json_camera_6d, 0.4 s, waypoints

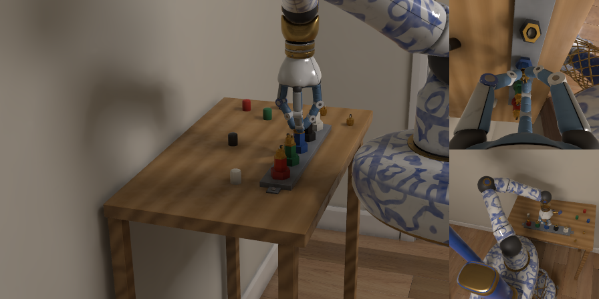R 154 -53 1557, 3 92 39, 75 24 -62, 10, tips 0 -13 146, 13 2 146, -8 10 145. Base. Camera 625, -3 -92 -38
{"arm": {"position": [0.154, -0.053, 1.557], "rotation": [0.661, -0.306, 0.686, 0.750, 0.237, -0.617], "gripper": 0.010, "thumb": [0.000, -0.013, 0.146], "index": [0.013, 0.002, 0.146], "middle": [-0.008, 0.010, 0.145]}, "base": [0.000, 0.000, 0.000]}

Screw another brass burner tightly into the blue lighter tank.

{"arm": {"position": [0.155, -0.052, 1.557], "rotation": [0.768, -0.267, 0.582, 0.640, 0.282, -0.715], "gripper": 0.006, "thumb": [0.000, 0.005, 0.135], "index": [-0.016, -0.002, 0.129], "middle": [0.008, -0.010, 0.131]}, "base": [0.000, 0.000, 0.000]}
